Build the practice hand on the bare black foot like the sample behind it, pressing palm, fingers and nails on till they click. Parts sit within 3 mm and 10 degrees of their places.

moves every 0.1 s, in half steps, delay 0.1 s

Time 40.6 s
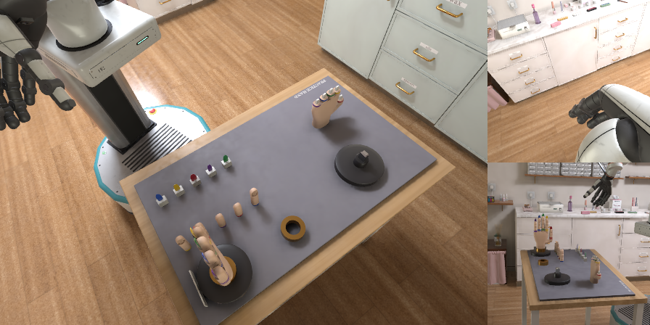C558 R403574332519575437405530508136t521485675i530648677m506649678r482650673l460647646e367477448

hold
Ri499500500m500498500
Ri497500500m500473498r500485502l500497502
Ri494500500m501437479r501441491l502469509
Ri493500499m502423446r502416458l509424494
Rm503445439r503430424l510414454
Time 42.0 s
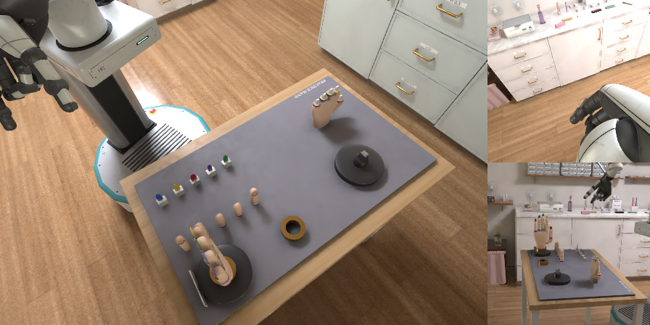C558 R405575332521577439404526501081t522495677i522633678m509562606r486557594l470556585e367477447

R539516496504468517500t499512500i499488500
R541516496504466517500t499512500i499489500
R541516496504466517500t500511500i500494500
R540516497503466519500t500505500i500497500
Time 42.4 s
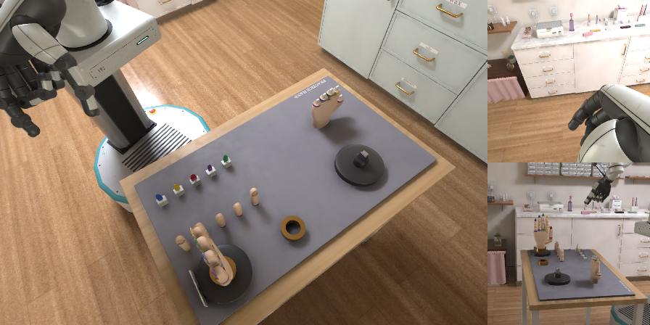C558 R414579331524582447404513477059t521510677i521620678m509562606r486557594l470556585e370477444

R541516496503466519500t500504500
R541516496503466516500t500502500i500496500m500500499r500500499
R544516496502466517500t501508500i501491500m500500496r500501496l500500497
R543516497503466519500t500501500i500501500m501500500r499500500l500499500
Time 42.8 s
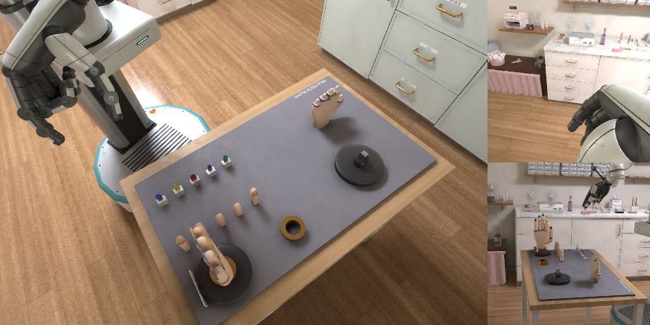C558 R424583330524586455412500453052t521515677i522615678m509562604r486557593l470556584e374477440

R544516496503466519500t500499500m500500501l500500501
R544516496502468517500r500500502
R544516496502468517500
R544516496501466520500l501500500
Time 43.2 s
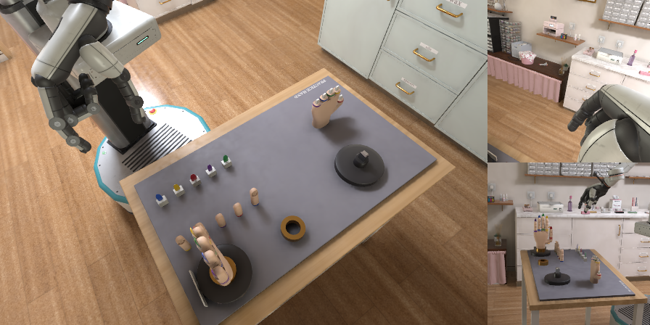C558 R433587330521590462425490435055t521514677i521619678m509562605r486557594l469556585e377478438

R546518497501466520500
R546518497500468518500
R547516496500468518500
R547516496500468518500
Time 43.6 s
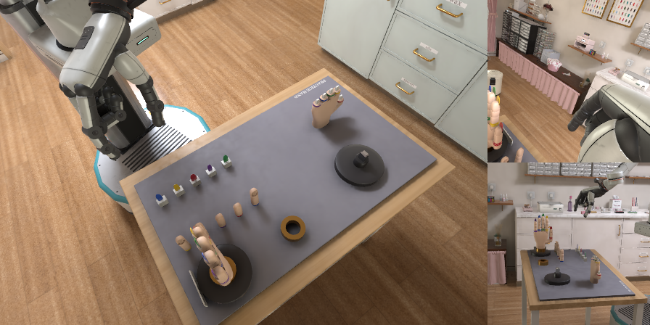C558 R443591329515593468446480418055t521514677i521619678m509562605r486557594l470556585e382479434

R547518496500468518500
R547518499500466518500
R547518499500466518500
R546518497497468518500
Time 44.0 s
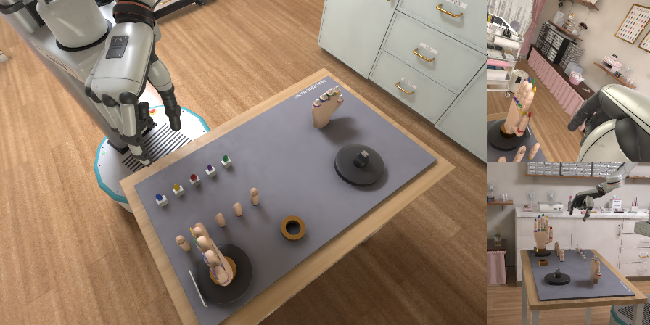C558 R455596329507596471475474407055t521514677i521619678m509562605r486557594l470556585e390481429

R547518496497468518500
R549520495497468518500
R549520489496468520500
R546520483497468521500
